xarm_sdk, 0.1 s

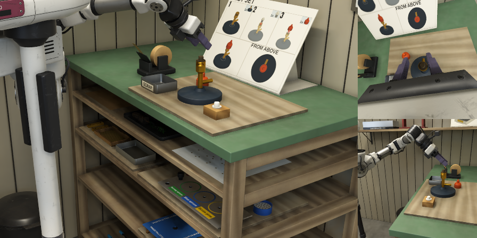R 754 -135 182, 71 -17 -68, -24 -97 0, 46. Base. Camera -562 -996 556, 76 54 -37, 59 -81 2
arm.set_servo_cartesian([754.3, -134.9, 181.7, -179.6, -47.1, -14.2])
arm.set_gripper_position(352)
base.move(0.0, 0.0, 0.0)

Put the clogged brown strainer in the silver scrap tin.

arm.set_servo_cartesian([744.5, -140.7, 178.5, -180.0, -48.3, -15.0])
base.move(0.1, 0.0, 0.0)
